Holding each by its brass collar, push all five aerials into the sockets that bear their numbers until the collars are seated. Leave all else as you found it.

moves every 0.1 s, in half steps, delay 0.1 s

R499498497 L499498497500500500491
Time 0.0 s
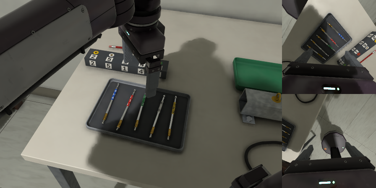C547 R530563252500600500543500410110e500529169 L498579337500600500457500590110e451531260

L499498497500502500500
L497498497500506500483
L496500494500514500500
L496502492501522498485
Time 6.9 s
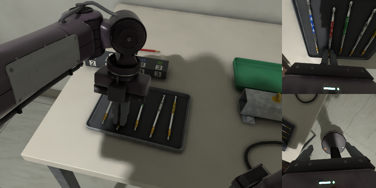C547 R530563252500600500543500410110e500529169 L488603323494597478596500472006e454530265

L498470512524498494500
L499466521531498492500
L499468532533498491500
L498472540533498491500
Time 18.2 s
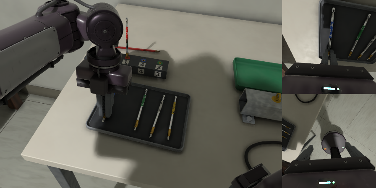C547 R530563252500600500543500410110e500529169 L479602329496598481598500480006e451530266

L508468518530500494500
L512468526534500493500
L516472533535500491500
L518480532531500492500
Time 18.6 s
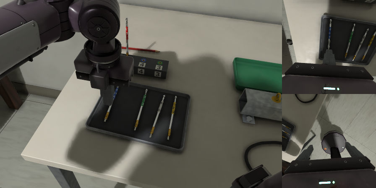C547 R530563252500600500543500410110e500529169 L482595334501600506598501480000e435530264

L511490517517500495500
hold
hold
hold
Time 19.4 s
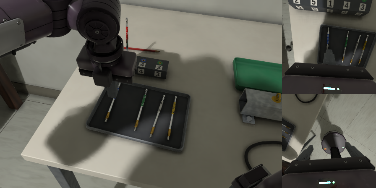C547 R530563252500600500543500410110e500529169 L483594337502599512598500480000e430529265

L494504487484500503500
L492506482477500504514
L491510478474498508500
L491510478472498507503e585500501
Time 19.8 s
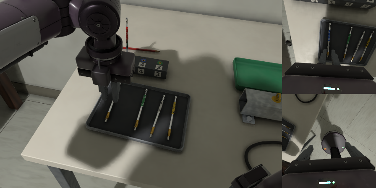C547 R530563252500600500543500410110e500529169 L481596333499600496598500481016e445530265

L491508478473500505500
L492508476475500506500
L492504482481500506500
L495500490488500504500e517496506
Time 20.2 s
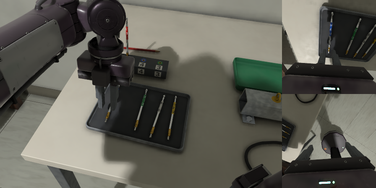C547 R530563252500600500543500410110e500529169 L480598329496597477598500481019e457529267

L498498495493500502500
L497498497
hold
hold
L501514498503500499500
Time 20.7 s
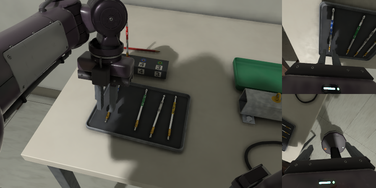C547 R530563252500600500543500410110e500529169 L480599329495596474598500481019e458529266

L501528496
L499526496500498500500
L499516497
L501508498
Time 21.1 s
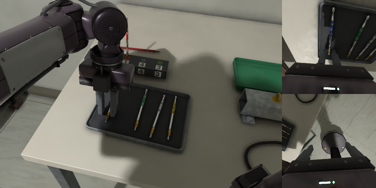C547 R530563252500600500543500410110e500529169 L480604329495597475598500482019e453529269

hold
hold
L499496497502500501481
hold
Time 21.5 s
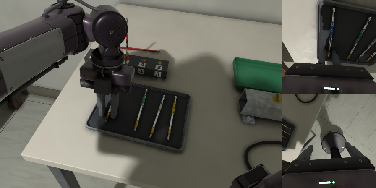C547 R530563252500600500543500410110e500529169 L480605329495597475598500482019e453530269

L499498497
hold
hold
hold
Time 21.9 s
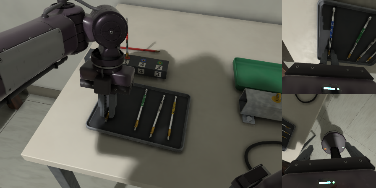C547 R530563252500600500543500410110e500529169 L480605329495597475598500482006e452530269

hold
hold
L501492498505500498500
L500486500510500497500
L501478504516500497500
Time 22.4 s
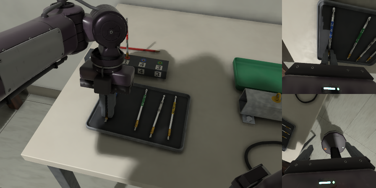C547 R530563252500600500543500410110e500529169 L480604329496597478598500482005e452530267

L505470510523500496500
L508466518530500494500
L512468526534500493500
L516472533534502493500
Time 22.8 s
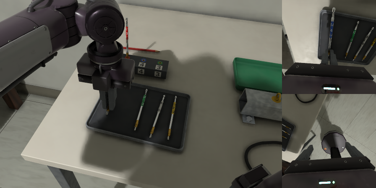C547 R530563252500600500543500410110e500529169 L482598332499600497598500482005e441531262

L519476537535502491500
L519478537537500492500
L521478537537500492500
L521478537535500491500
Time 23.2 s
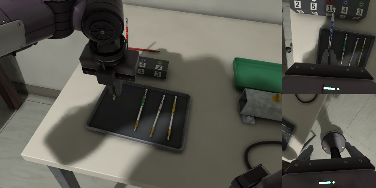C547 R530563252500600500543500410110e500529169 L486593341504597523598500481005e420525269

L521478537535500491500
L521480537537502492500
L520482539537502492500
L521488542537500492500
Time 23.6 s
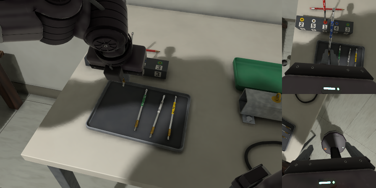C547 R530563252500600500543500410110e500529169 L491589349510587548598500480005e408514284

L521490542536500494500
L521490542536500494500e522476557
L521490542537500492500
L520492539537500492500
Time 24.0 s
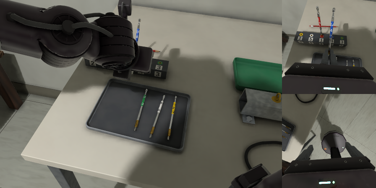C547 R530563252500600500543500410110e500529169 L496587358514571569598500480005e412508296

L517492540537500492500
L514496539537500492500
L512502536537500492500
L510508536536498494500
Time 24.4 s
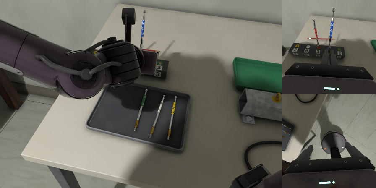C547 R530563252500600500543500410110e500529169 L499587367518552584598499480005e420511299

L507512532532498494500
L506512525525500494500
L504512518518502496500
L501508509511500498500
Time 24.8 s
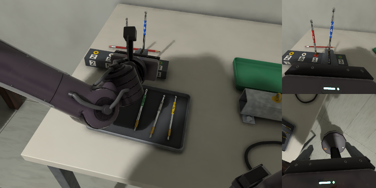C547 R530563252500600500543500410110e500529169 L502590375519528594598500480005e436519294

L499504502
L500502500
hold
hold
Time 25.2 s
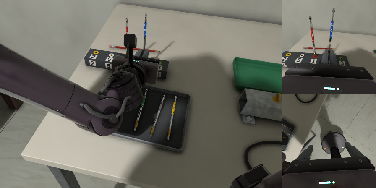C547 R530563252500600500543500410110e500529169 L502591376519525595598500480005e438520293

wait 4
L498500495
L498502495
L499504496
L499504496
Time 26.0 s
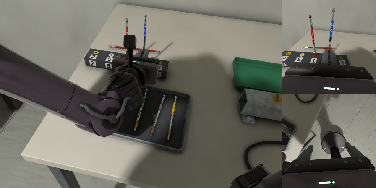C547 R530563252500600500543500410110e500529169 L502592376519525595598500480005e439521292

L499504497
L499504497
L499504497
L499506497
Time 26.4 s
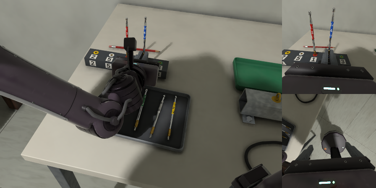C547 R530563252500600500543500410110e500529169 L502593376519525595598500480005e440521291

hold
hold
hold
L499508496
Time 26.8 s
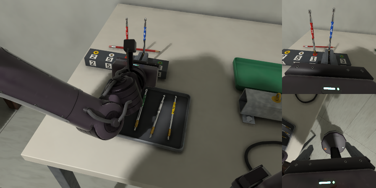C547 R530563252500600500543500410110e500529169 L502594376519524595598500480005e441521291

L499514496
L498518495
L498520495
L499522496
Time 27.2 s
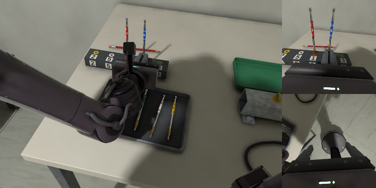C547 R530563251500600500543500410110e500529169 L502595376520522595598499480005e444522290

L499516496
L499506496
L499500496
hold
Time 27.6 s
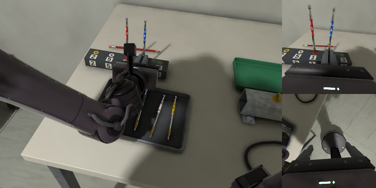C547 R530563252500600500543500410110e500529169 L502596376519524595598500480005e443522290

hold
hold
hold
L499498496500502500514
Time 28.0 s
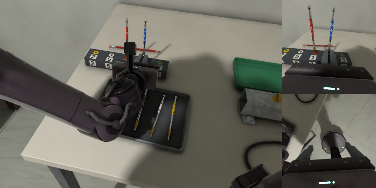C547 R530563252500600500543500410110e500529169 L502596376519524595598500480005e443522290

hold
hold
hold
hold
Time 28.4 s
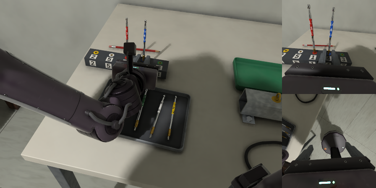C547 R530563252500600500543500410110e500529169 L502596376520524595598500479019e443522290

hold
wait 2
L496494492496498501500
L495492485490498503500
L494488476484500503500
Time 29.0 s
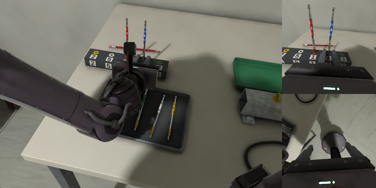C547 R530563252500600500543500410110e500529169 L502595375519527594598500480019e439521291

L494486468475500504500
L495484462468500506500
L495484460466502507500
L498484459465502509500
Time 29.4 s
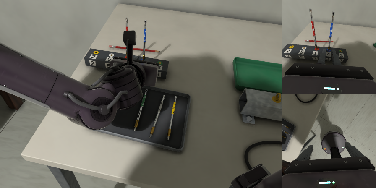C547 R530563252500600500543500410110e500529169 L500593368518546587598500480019e424514297

L500486460463500508500
L499486461463500508500
L499486461463500508500
L500486460463500508500
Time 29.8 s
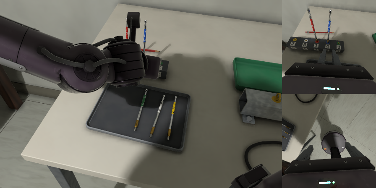C547 R530563252500600500543500410110e500529169 L500590361515566573598500479019e417510298

L498488459461500507500
L496494458462500505500
L495502454463500508500e532556429
L495508449463500508500
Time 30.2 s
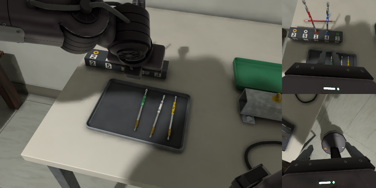C547 R530563252500600500543500410110e500529169 L500588352511585552598500479019e415515288

L496514447463500508500
L496516447463500508500
L498516446463500508500
L497518444463500508500
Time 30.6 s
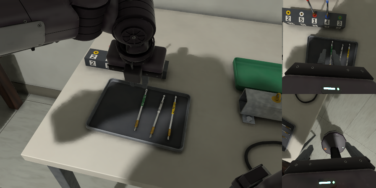C547 R530563252500600500543500410110e500529169 L499591341506596527598500480019e427527273

L496516445463502508500
L497516450462502510500
L499516455463500508500
L499516461468500507500
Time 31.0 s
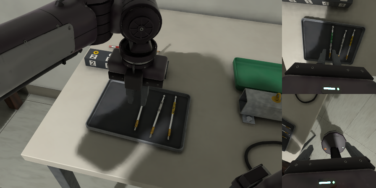C547 R530563252500600500543500410110e500529169 L498595329499600495598500479019e453531263

L498514470472500507500
L499508480481500506500
L500504487488500504500
L498500493
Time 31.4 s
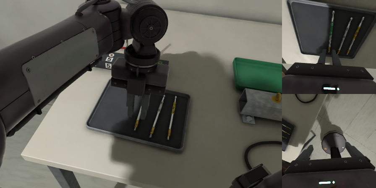C547 R530563252500600500543500410110e500529169 L498598324495597477598500479019e461529265

hold
L499498497500500500500
hold
L498500499
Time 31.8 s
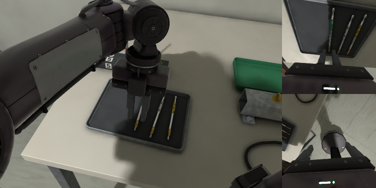C547 R530563252500600500543500410110e500529169 L498599323494597475598500479019e461529265

L499514497
L501528498
L501526498
L499516497
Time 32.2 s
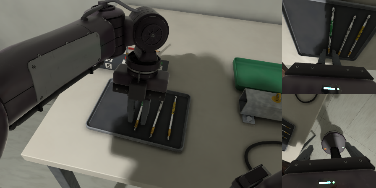C547 R530563252500600500543500410110e500529169 L498603323494597475598500479019e458529268

L499506497
L499500497
hold
L499498497500500500481
hold
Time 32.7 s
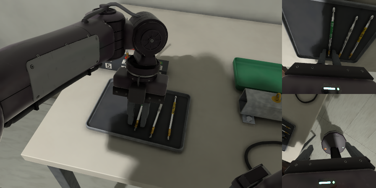C547 R530563252500600500543500410110e500529169 L498605323494597475598500479019e457529268

L501498498
hold
hold
hold
hold
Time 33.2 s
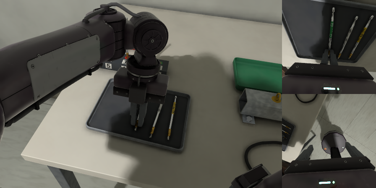C547 R530563252500600500543500410110e500529169 L498605323494597475598500479006e457529269

hold
L499492497505500498500
L500484500510500497500
L501478504516500497500
L502472511523500496500
